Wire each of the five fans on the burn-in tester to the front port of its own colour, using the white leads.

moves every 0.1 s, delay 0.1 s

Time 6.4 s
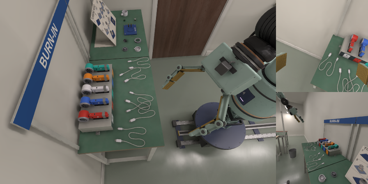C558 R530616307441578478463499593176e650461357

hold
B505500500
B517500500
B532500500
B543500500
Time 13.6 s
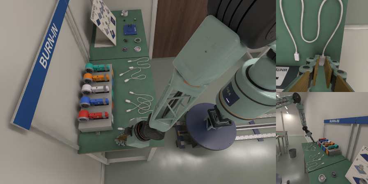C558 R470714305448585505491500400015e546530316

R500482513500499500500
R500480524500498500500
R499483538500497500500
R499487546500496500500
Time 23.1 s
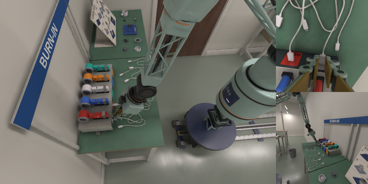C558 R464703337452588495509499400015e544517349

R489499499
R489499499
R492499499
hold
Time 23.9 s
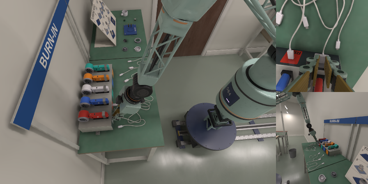C558 R462702337455589495509499400015e544518350

hold
R496500499
R500501500
R502501500
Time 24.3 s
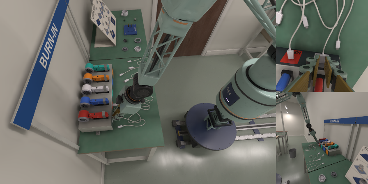C558 R462702337453588495509499400015e543518350

R501501500500500500515
R501501500
hold
hold
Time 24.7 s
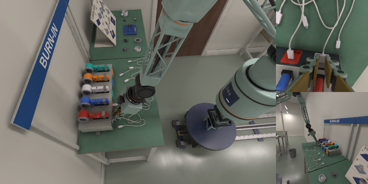C558 R462703337451587495509499400018e543518349

hold
hold
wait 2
R503494500500501500500
R507488500498503500512
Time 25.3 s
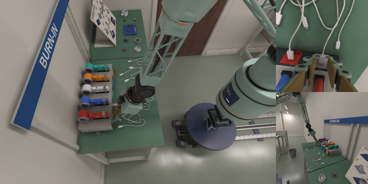C558 R463703337452587495509499400030e543518349

R511485499493513501500
R512488498487523502500
R510495496483528503500
R507499496481529503500
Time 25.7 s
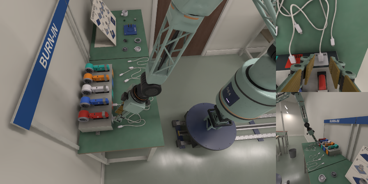C558 R467697336448586495485485402042e547513349

R505502495480529503500
R506502495479530503500
R506502495478530502500
R506502495478530502500
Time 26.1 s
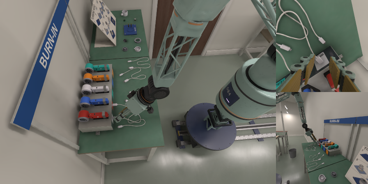C558 R470698334442581494447457427042e547514346

R506502495477530503500
R506503495476530503500
R505502496475529503500
R505502495475529503500
